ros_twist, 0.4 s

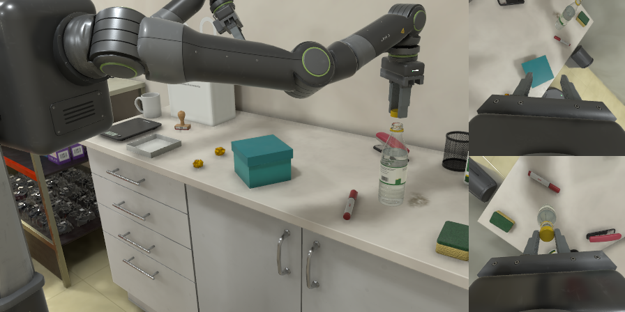R 600 -601 248, 0 -1 -100, 74 68 0, 31. L 622 -171 370, -5 -54 -84, -88 -38 30, 58. Camera -450 -821 571, 77 51 -39, 53 -84 -5

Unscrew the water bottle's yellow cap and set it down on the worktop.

right_twist: {linear: {x: -0.001, y: 0.000, z: 0.002}, angular: {x: 0.00, y: 0.00, z: 0.00}}
right_gripper: {position: 0.024}
left_twist: {linear: {x: 0.001, y: -0.001, z: -0.001}, angular: {x: 0.00, y: 0.00, z: 0.00}}
left_gripper: {position: 0.058}
